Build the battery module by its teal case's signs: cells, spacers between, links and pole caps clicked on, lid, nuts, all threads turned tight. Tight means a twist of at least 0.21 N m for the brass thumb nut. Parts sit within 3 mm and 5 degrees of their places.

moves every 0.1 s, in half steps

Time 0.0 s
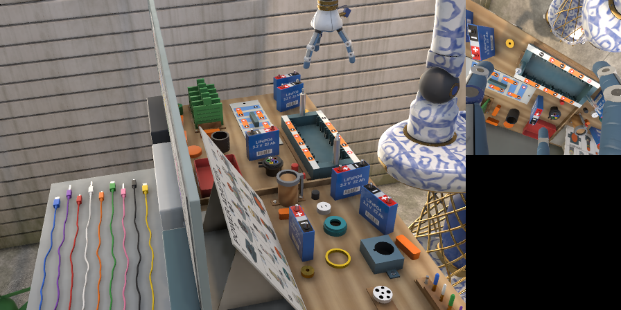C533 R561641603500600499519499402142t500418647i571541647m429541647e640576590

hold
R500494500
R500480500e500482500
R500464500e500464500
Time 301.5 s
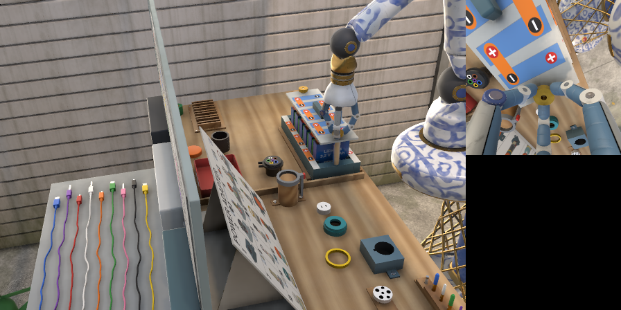C533 R561670540500600500561500421023t500482646i518509646m483511646e628566557

R502500501500612500500
R502500501500612500500
R503500499498612499500
R503500499498612499500
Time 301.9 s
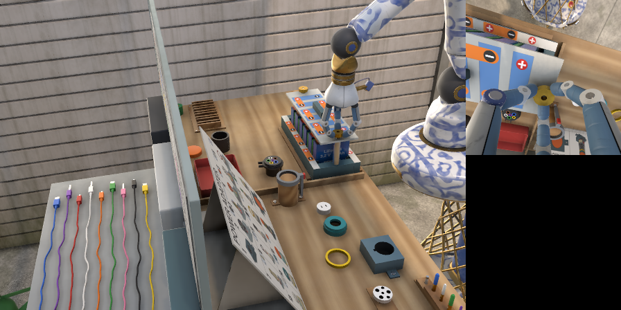C533 R562670540499600500485500401023t500482645i517510646m482511646e629566557

R501500498501612498500
R500500500501614498500
R500500500500612500500
R500500500500612500500
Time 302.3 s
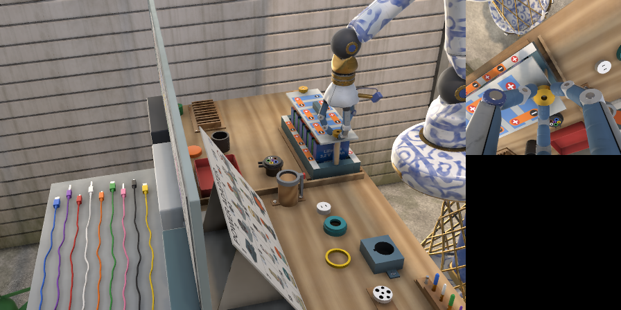C533 R562670540500600500418500443023t500482645i517510646m482511646e629566556

R500500500500612500500
R500502500500612500500
R500500500500612500500
R500500500500612500500
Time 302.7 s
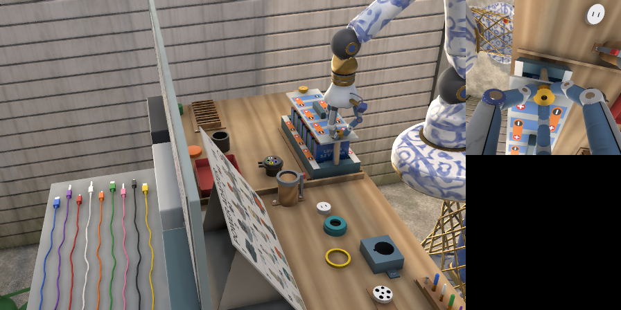C533 R562670539500600501402500521023t500482645i518509646m482511646e629566556

R500502500500612500500
R500500500500612500500
R500500500500612500500
R499502502500612500500
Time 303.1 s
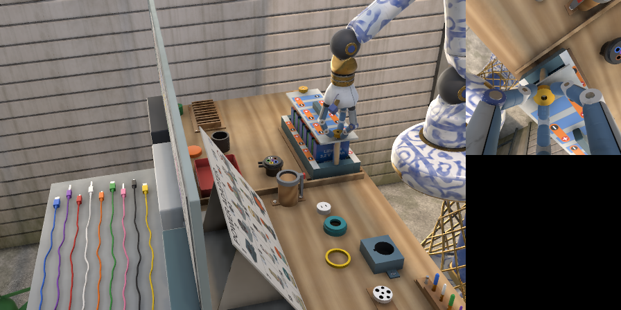C533 R561670539500600501448500585023t500482645i518509646m483511646e628566555

R499502502500612500500t499509496i485496493m514490492
R499500502500614500500
R501500503500612500500
R502502501500610500500
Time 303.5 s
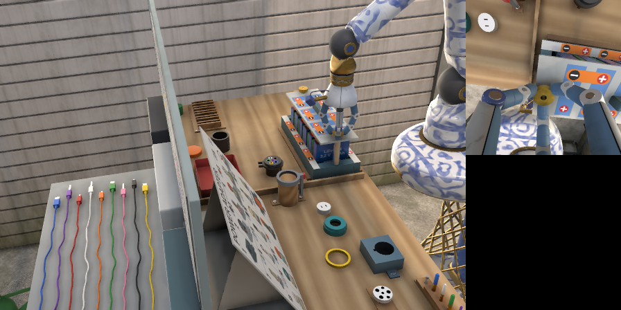C533 R561671539500600500527500596023t500482646i517509646m482510646e628566555

R502502501500612500500
R502500501500608500500
R502500501500590500500
R502500501500564500500
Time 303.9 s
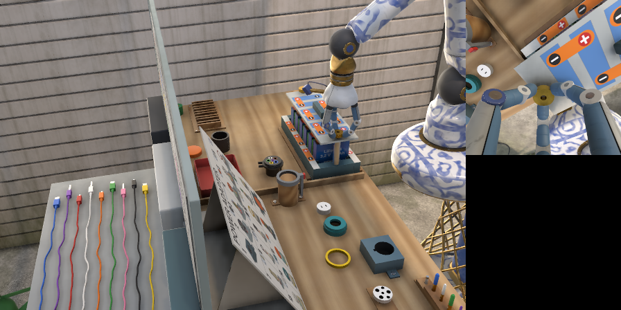C533 R561671540500600500583500556023t500482646i517509646m482510645e628566554

R502500501500534500500
R502500501500512500500
hold
Rt499510496i487496495m515493493
R501500498500498500500t499508497i490497496m512494495
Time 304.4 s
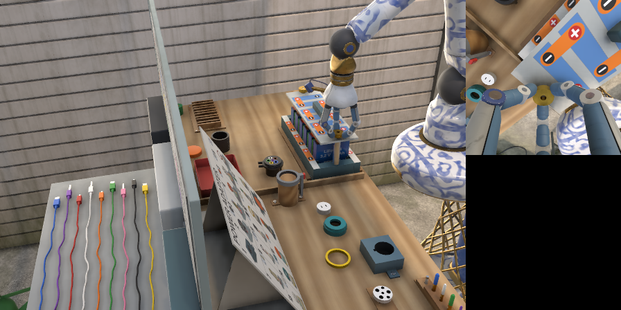C533 R561671540500600500588500547023t500481646i517509646m482509646e628566554

R501500498500496500500t500503499i496499499m504498499
R502500501500494500500t500499500i500500499m499500500
R502500501500488500500t500499500i501500500
R500502500500478500500t500498500i502501500m499501500
